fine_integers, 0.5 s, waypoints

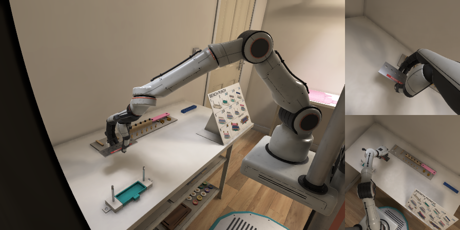R 635 459 902, 2 1 -100, 100 0 2, 44, tips 22 31 176, 33 97 178, 9 97 178, -14 60 80, -31 59 72. Base. Camera -16 913 1406, 57 -71 -41, -76 -64 7
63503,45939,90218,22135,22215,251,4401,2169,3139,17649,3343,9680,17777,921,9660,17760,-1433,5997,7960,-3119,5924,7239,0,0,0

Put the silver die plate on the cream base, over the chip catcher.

51965,49792,91965,22178,22298,-23,2954,2272,6140,16949,3164,8278,17366,805,8363,17301,-1463,6036,7915,-3064,5916,7240,20,-3,-1
